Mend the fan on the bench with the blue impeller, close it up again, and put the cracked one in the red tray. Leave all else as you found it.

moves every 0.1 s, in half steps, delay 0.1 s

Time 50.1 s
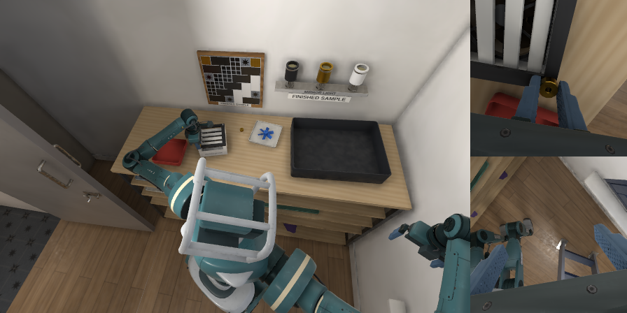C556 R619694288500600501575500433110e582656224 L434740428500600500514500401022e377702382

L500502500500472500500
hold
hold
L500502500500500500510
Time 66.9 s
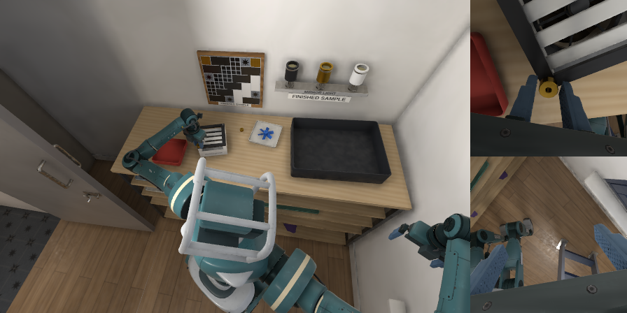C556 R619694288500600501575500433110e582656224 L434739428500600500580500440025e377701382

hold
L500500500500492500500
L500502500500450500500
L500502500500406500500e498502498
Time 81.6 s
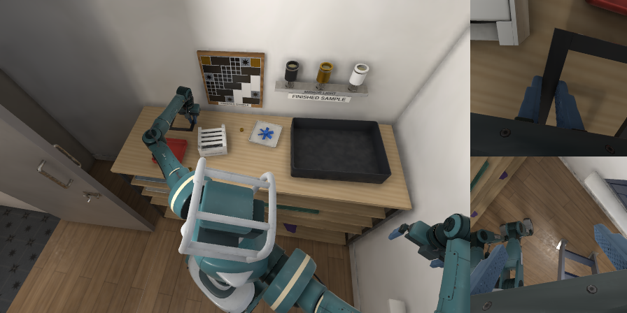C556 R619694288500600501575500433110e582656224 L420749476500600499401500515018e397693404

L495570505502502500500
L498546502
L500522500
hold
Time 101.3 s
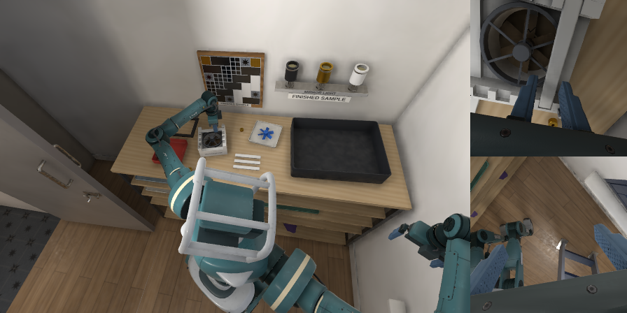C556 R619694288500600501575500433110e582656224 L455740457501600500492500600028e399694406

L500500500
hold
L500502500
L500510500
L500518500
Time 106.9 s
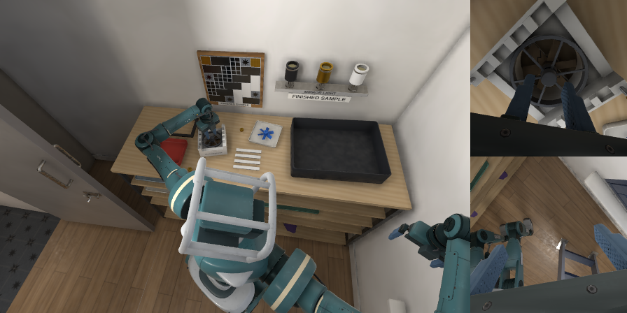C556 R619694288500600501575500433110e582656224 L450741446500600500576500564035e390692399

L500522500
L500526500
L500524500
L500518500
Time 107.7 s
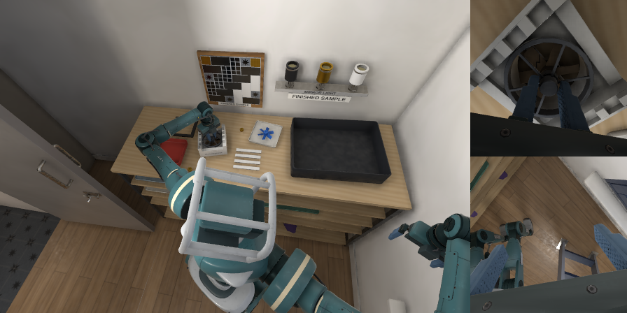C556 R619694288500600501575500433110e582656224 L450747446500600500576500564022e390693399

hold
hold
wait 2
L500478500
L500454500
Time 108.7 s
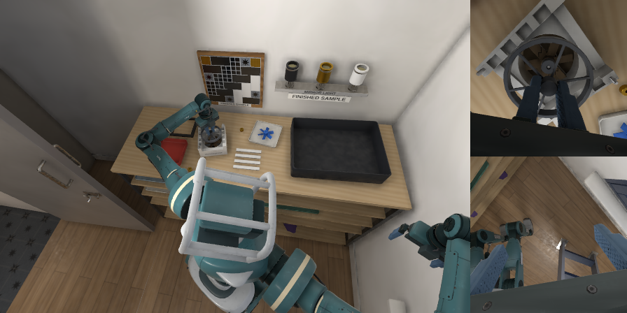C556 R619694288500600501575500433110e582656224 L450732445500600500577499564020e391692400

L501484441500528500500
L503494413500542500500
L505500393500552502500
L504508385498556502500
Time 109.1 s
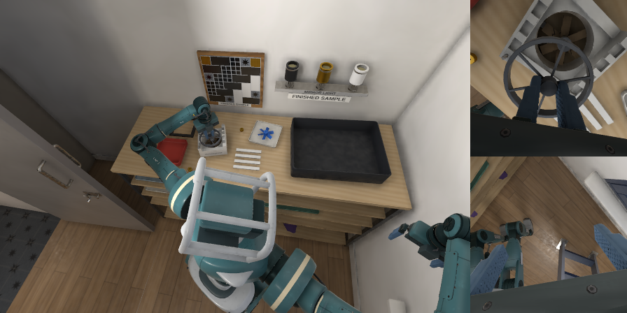C556 R619694288500600501575500433110e582656224 L450729432500600501589499545020e387691396

L504528387498554500500e466498460
L504552399498550500500e469500463
L502580421498540500500e476500470
L502596446498528500500
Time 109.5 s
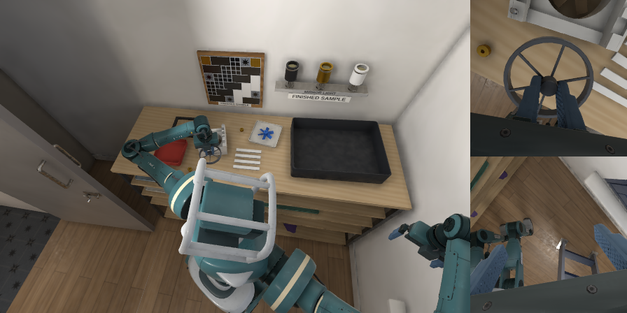C556 R618694288500600501575500433110e582656224 L451736410499600501600500509020e380690388

L501596468498516500500
L501584484
L501562494500502498500
L500540500
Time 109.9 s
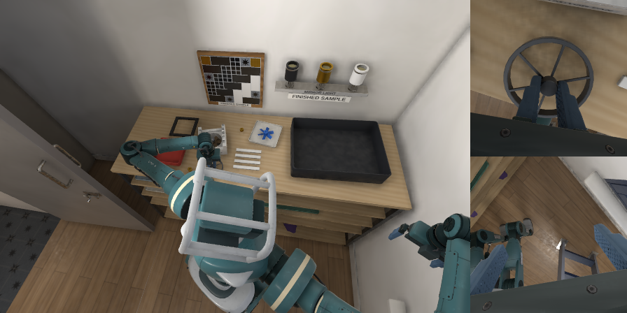C556 R619694288500600501575500433110e582656224 L451755404500600500600500499020e378689386

L500518500
L500506500
hold
hold
L500502500500500500510
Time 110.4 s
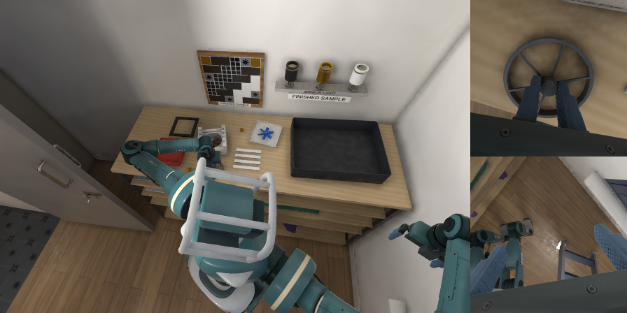C556 R619694288500600501575500433110e582656224 L451758404500600500600500499020e379689387

L500502500500500500508
hold
hold
L500486502
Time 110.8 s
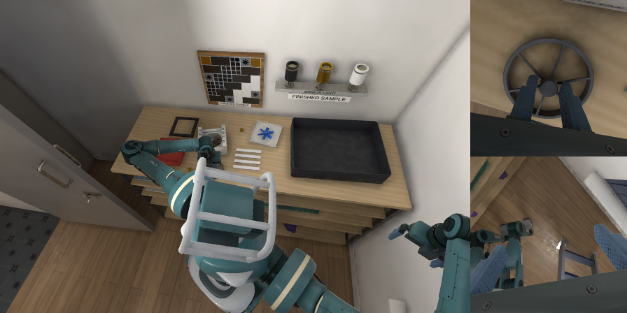C556 R619694288500600501575500433110e582656224 L451759404500600500600500499028e379689387

L500462502
L499444520500510500500
L498442550500526500500
L497456585500542502509
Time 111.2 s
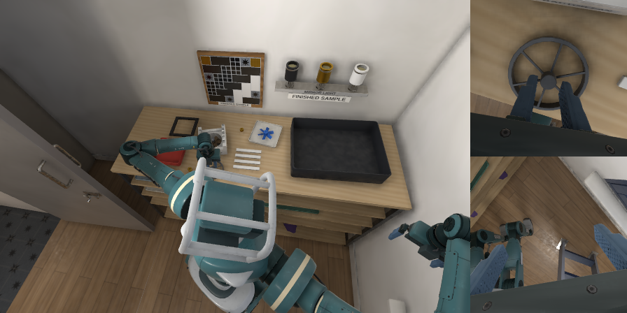C556 R619694288500600501575500433110e582656224 L451752405500600500600500496028e378689386

L497476609500554502500
L497492621500560500500
L495498623500560500500
L495500611500554500500
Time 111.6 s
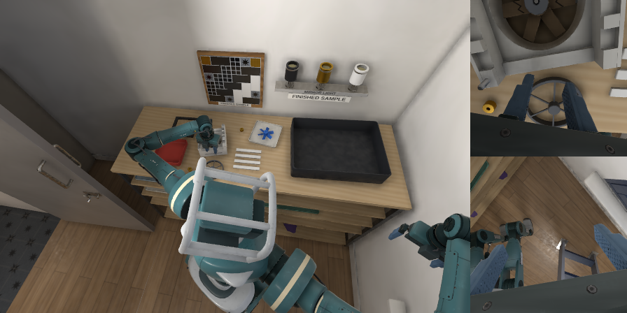C556 R619694288500600501575500433110e582656224 L450746426500600500593500462037e383690392

L496502590502546500500
L497502558502530500500
L498502526502514502500
hold
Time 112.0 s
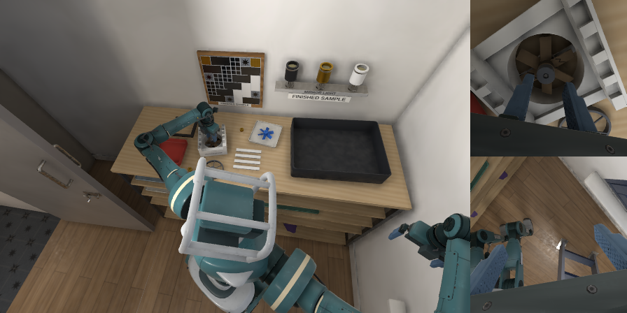C556 R619694288500600501575500433110e582656224 L450746445501600499576499435037e390693399

L500500500502500500500
L500500500
hold
L500506500
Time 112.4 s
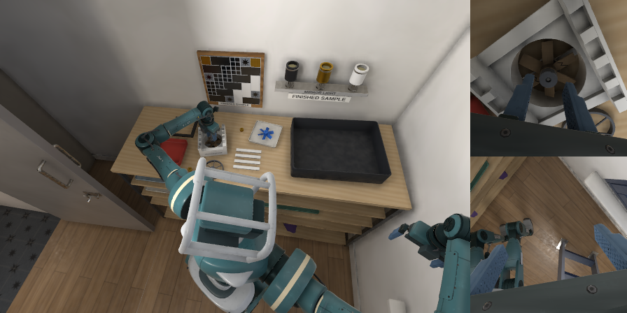C556 R619694288500600501575500433110e582656224 L450746445500600500575500433037e390693399

L500516500
L500524502
L500526502
L500522500
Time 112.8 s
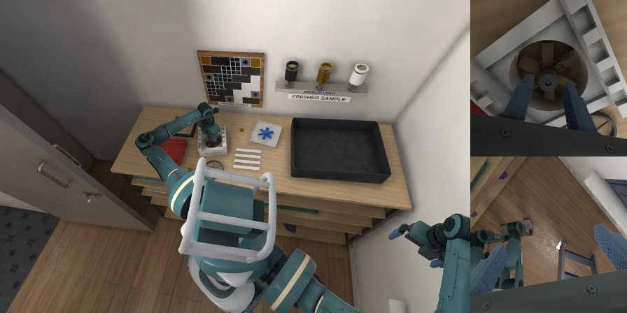C556 R619694288500600501575500433110e582656224 L450748446500600500575500434037e390693399

L500512500
L500506500500500500463
hold
L500502500
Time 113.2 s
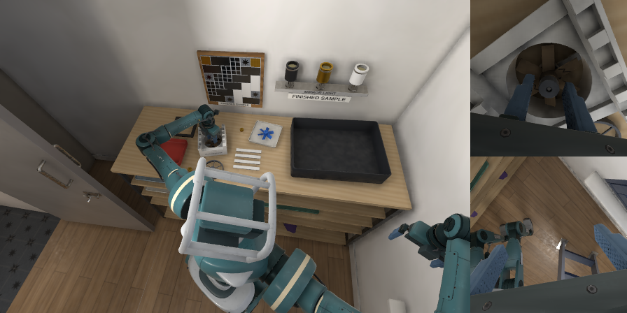C556 R619694288500600501575500433110e582656224 L450752446500600500575500434032e390693399

hold
hold
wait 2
L500502500500496500500
L500504500500488500500
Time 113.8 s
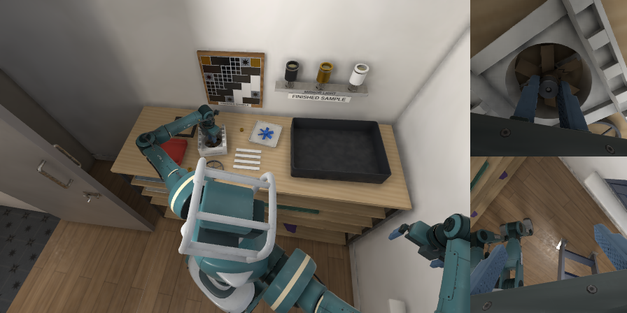C556 R619694288500600501575500433110e582656224 L450752446500600500575500434024e390693399

L500504500500458500500
L500504500500434500500
L500504500500448500500
hold
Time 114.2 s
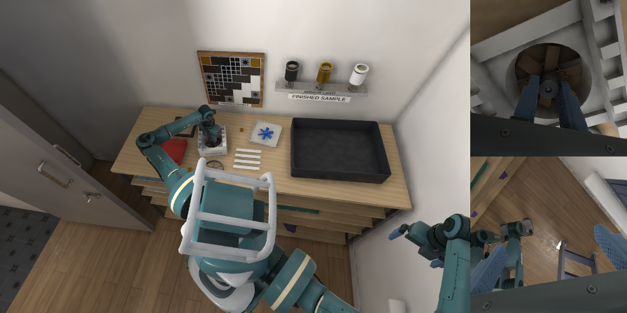C556 R619694288500600501575500433110e582656224 L450752446500600500589500454024e390693399

hold
hold
L500504500500454500500
L500502500500406500500
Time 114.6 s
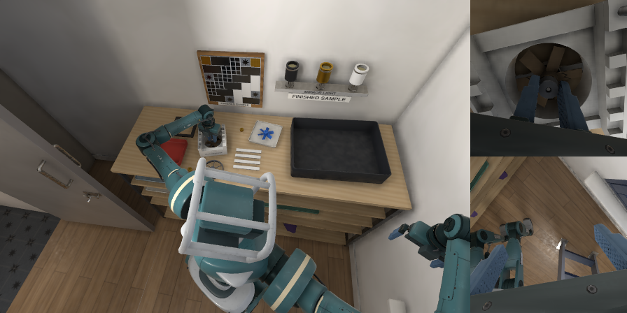C556 R619694288500600501575500433110e582656224 L450752446500600500593500463024e390693399

L500502500500384500500
L500502500500382500500
L500502500502382500500
L500502500502384500500
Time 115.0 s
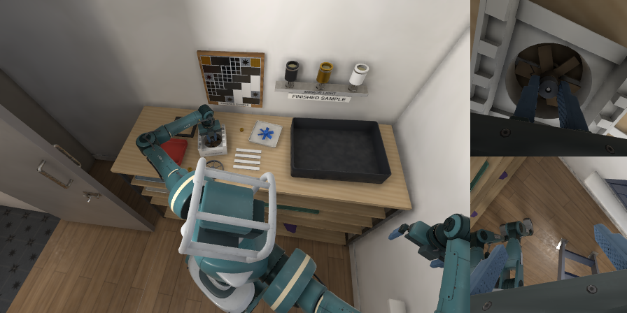C556 R619694288500600501575500433110e582656224 L450752446500600500594500535024e390694399

L500502500502384500500
L500502500500382498500
L500502500502382498500
L500502500502384500500
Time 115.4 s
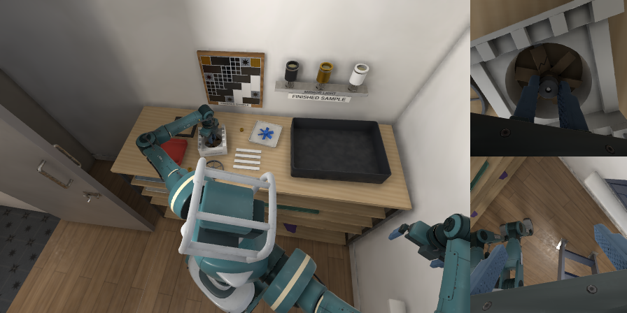C556 R619694288500600501575500433110e582656224 L450752446500600500537500593024e390694399

L500502500502384500500
L500502500502382500500
L500502500502382500500
L500502500502382500500
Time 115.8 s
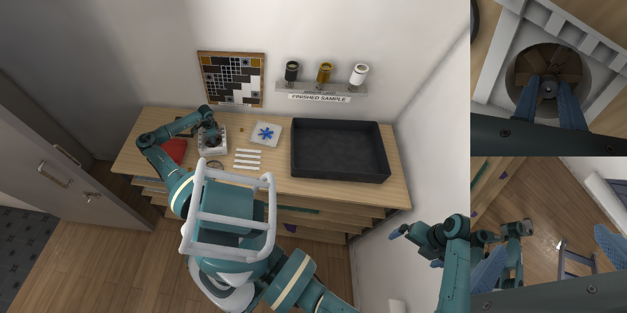C556 R619694288500600501575500433110e582656224 L450752446500600500456500590024e390694399

L500502502502384500500
L500502502502384500500
L500502502502382500500
L500502502502382500500
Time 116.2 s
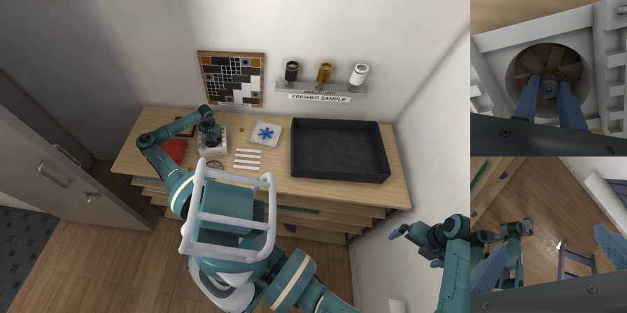C556 R619694288500600501575500433110e582656224 L450752446500600500404500528024e390694399

L500502502502384500500
L500502502502384500500
L500502502500382500500
L500502502500382500500e500496502
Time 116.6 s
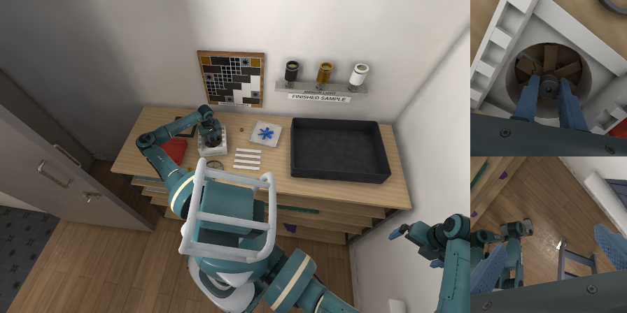C556 R619694288500600501575500433110e582656224 L450752446500600500415500448024e390694399

L500502502500382500500
L500502500500382500500
L500502500500382500500
L500502500500392500500
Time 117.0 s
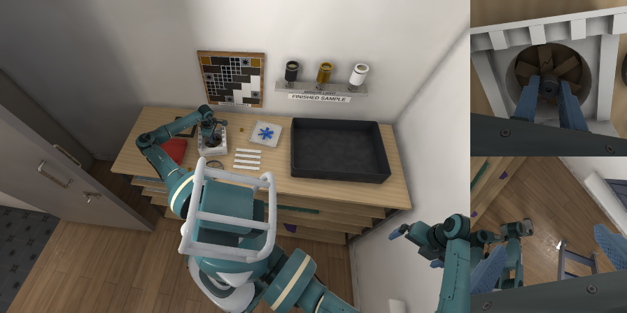C556 R619694288500600501575500433110e583656224 L450752446500600500482500402024e390693399

L500502500500430500500
L500502500500472500500
hold
hold
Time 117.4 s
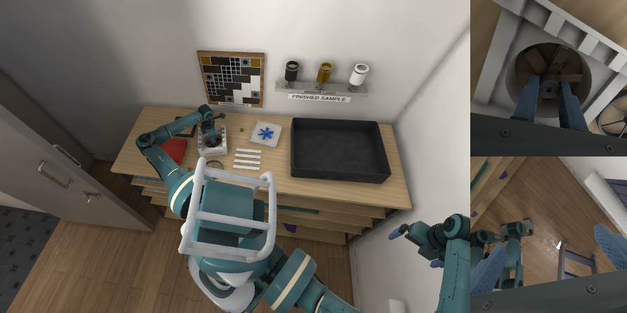C556 R619694288500600501575500433110e583656224 L450752446500600500534500406024e390693399

L500502500500500500510
hold
hold
hold
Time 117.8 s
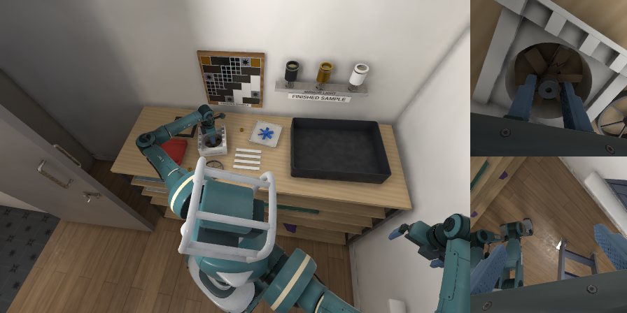C556 R619694288500600501575500433110e583656224 L450752446500600500534500406034e390694399

L500500500502510500500
L500498500500550500500
L500498500500594500500
L500498500500618500500
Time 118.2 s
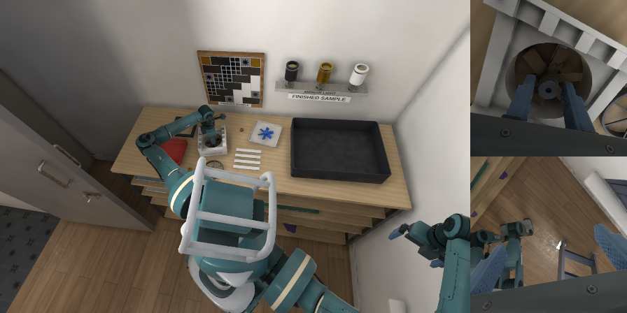C556 R619694288500600501575500433110e583656224 L450752446500600500521500402034e390693399

L500500500500624500500
L500500500500624502500
L500500500500624502500
L500500500500624500500
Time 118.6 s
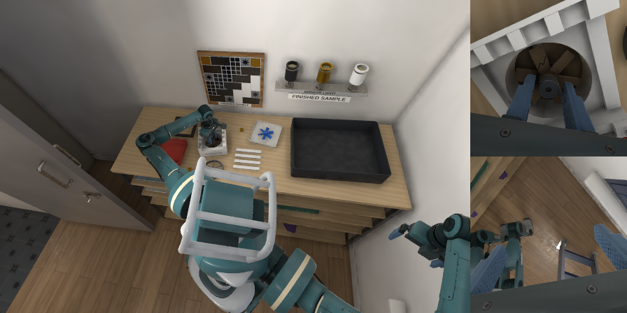C556 R619694288500600501575500433110e583656224 L450752446500600500440500420034e390694399

L500500500500624500500
L500500500500624500500
L500500500500624500500
L500500500500624500500
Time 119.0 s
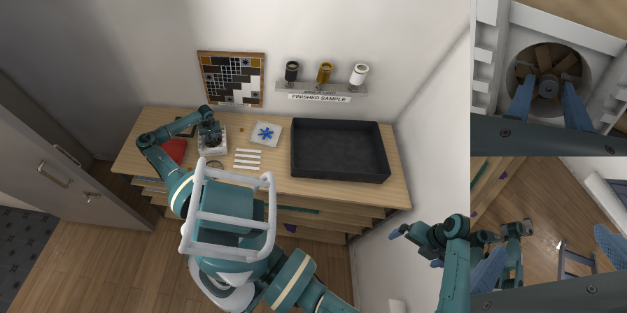C556 R619694288500600501575500433110e583656224 L450752446500600500400500496034e390694399

L500500500500624500500
L500500500500624502500
L500500500500624502500
L500500500498624500500
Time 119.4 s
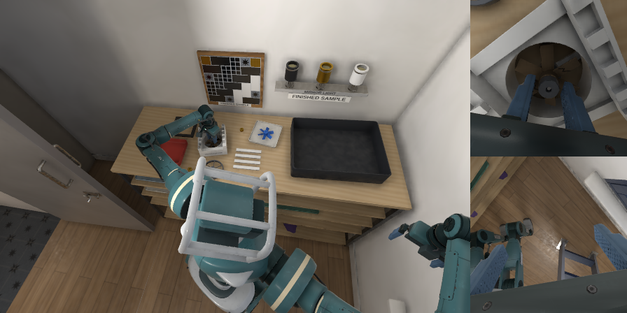C556 R619694288500600501575500433110e583656224 L450752446500600500434500575034e390694399

L500500500498624500500
L500500500500624500500
L500500500500626500500
L500500500500624500500
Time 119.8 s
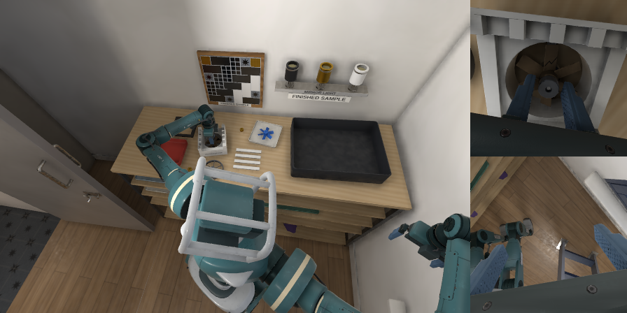C556 R619694288500600501575500433110e583656224 L450752446500600500516500599034e390694399

L500500500500624500500
L500500500500624500500
L500500500500624502500
L500500500500624502500
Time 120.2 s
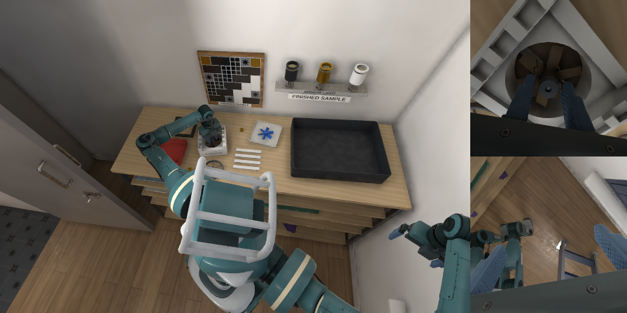C556 R619694288500600501575500433110e583656224 L450752446501600500587499550034e390694399

L500500500500624500500
L500500500498624500500
L500500500500616500466
L500500500500576500500
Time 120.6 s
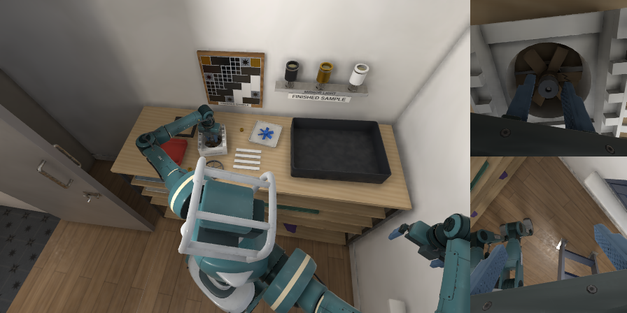C556 R619694288500600501575500433110e583656224 L450752446500600500593500464034e390694399

hold
L500500500
L500500500500492500500
L500500500500452500500
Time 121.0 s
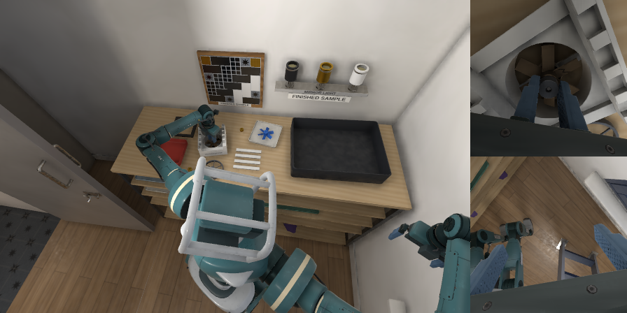C556 R619694288500600501575500433110e583656224 L450752446501600500576500435023e390694399

L500502500500406500500
L500502500500380500500
L500502500500376500500
L500502500500376500500
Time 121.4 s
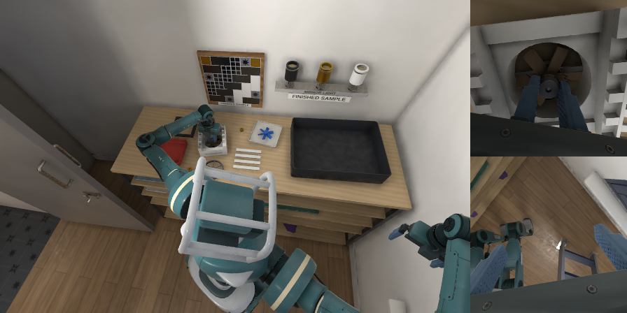C556 R619694288500600501575500433110e583656224 L450752446500600500599500485023e390694399

L500502500500376500500
L500502500500376500500
L500502500500376500500
L500502500500376500500
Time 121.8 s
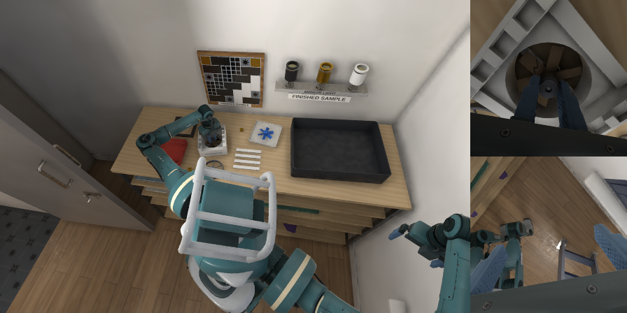C556 R619694288500600501575500433110e583656224 L450752446500600500574500567023e390694399

L500502500502376500500
L500502500502376500500e498494502
L500502500502376500500
L500502500502376500500
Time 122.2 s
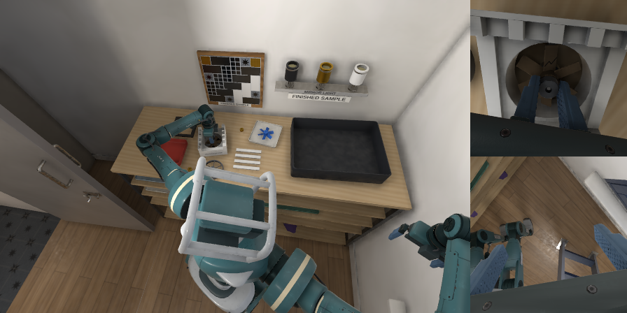C556 R619694288500600501575500433110e583655224 L450752446500600500496500600023e390694399

L500502500502374500500
L500502500502374500500
L500502500502376500500
L500502500500376500500
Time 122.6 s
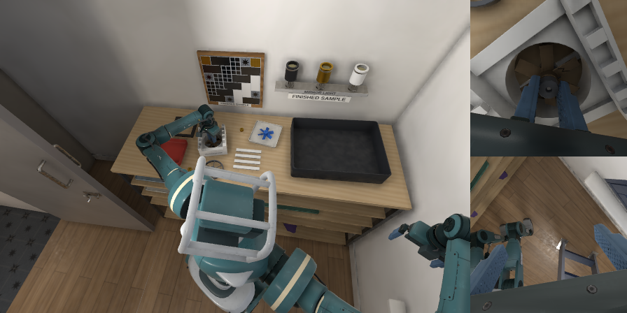C556 R619694288500600501575500433110e583655224 L450751446500600500419500559023e390694399

L500502500500376500500
L500502500500376500500
L500502500500376500500
L500502500502376500500
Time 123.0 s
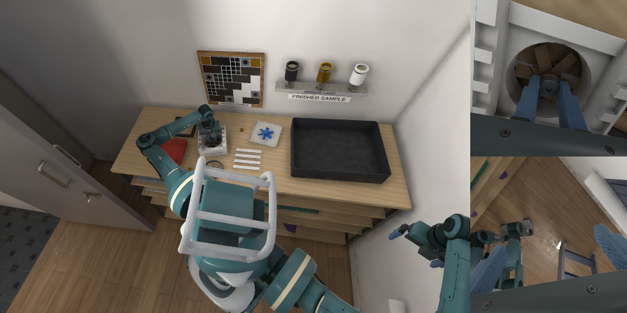C556 R619694288500600501575500433110e583655224 L450751446500600500403500475023e390694399

L500502500502376500500
L500502500502376500500
L500502500500376498500
L500502500500376498500
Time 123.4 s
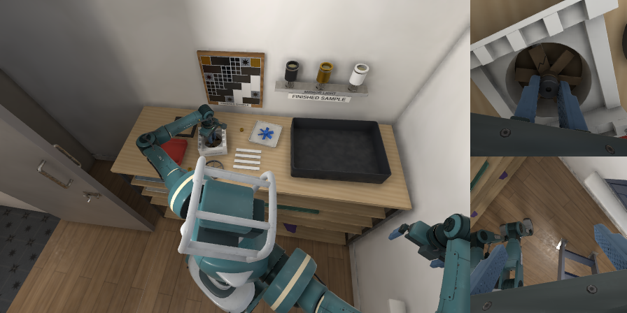C556 R619694288500600501575500433110e583655224 L450751446500600500458500409023e390694399

L500502500502384500500
L500502500500424500500
L500502500500470500500
hold
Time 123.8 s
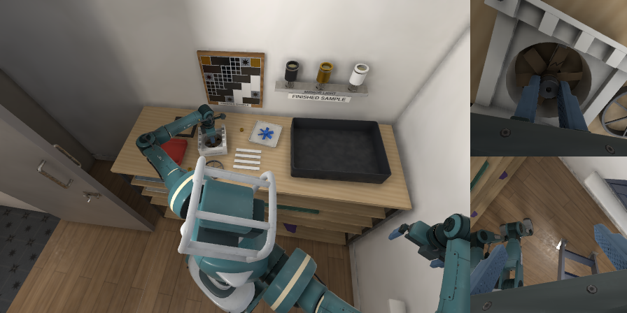C556 R619694288500600501575500433110e583655224 L450751446500600500531500405023e390694399

hold
L500502500500500500510
hold
hold
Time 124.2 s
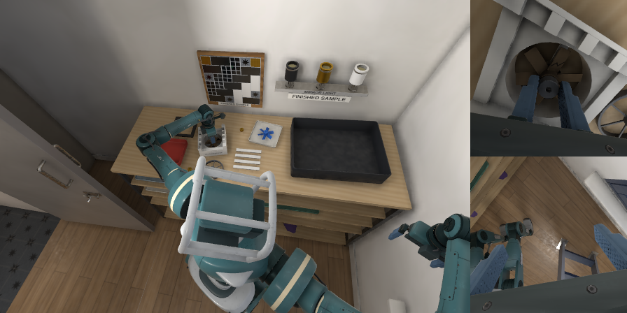C556 R619694288500600501575500433110e583655224 L450752446500600500534500406031e390694399

hold
L500500500500508500500
L500498500500550500500
L500498500500594500500
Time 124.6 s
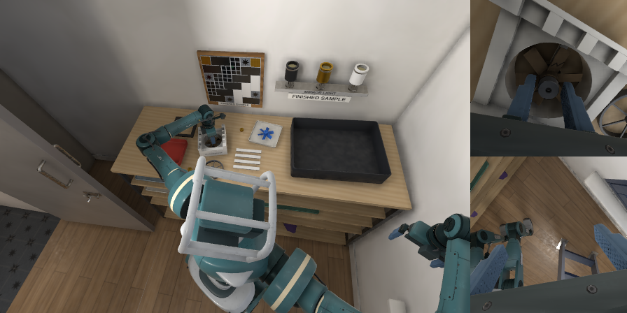C556 R619694288500600501575500433110e583655224 L450752446500600500529500404033e390694399

L500498500500618500500
L500500500500624500500
L500500500500624500500
L500500500500624500500
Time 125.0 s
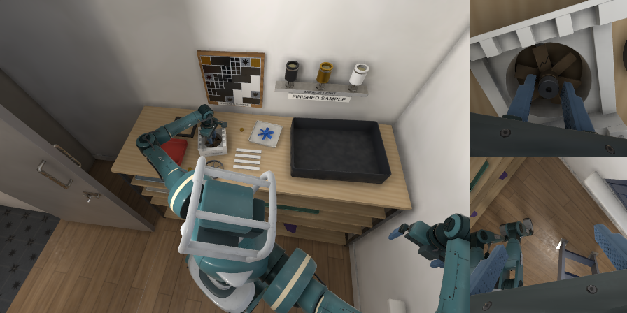C556 R619694288500600501575500433110e583655224 L450751446500600500448500414033e390694399

L500500500500624500500
L500500500500624500500
L500500500500624500500
L500500500500624502500
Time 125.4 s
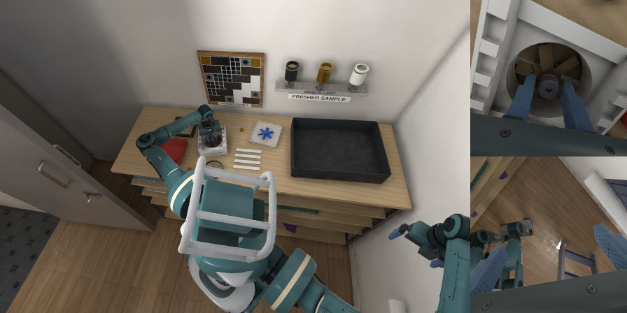C556 R619694288500600501575500433110e583655224 L450751446501600500401501485033e390694399

L500500500500624502500
L500500500500624500500
L500500500500624500500
L500500500500626500500
